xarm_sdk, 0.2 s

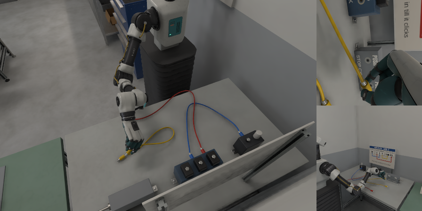R 581 -499 959, 30 -58 -76, 91 40 6, 3, tips 13 34 124, 16 59 126, 7 44 64, -10 42 57, -22 41 52. Base. Camera 930 -506 1700, -55 24 -80, 44 90 -3
arm.set_servo_cartesian([581.3, -498.8, 959.4, 175.5, 40.3, 110.8])
arm.set_gripper_position(24)
arm.move_thumb(13.3, 33.8, 124.0)
arm.move_index(16.1, 58.8, 125.7)
arm.move_middle(6.8, 44.2, 63.5)
arm.move_ring(-10.0, 41.5, 56.6)
arm.move_little(-21.6, 41.1, 51.5)
base.move(0.0, 0.0, 0.0)

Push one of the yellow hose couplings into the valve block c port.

arm.set_servo_cartesian([550.4, -497.6, 971.9, 175.7, 40.0, 110.9])
arm.set_gripper_position(0)
arm.move_thumb(16.3, 50.6, 118.3)
arm.move_index(18.7, 41.7, 118.5)
arm.move_middle(6.8, 44.6, 63.0)
arm.move_ring(-10.4, 43.0, 55.7)
arm.move_little(-21.2, 41.1, 51.4)
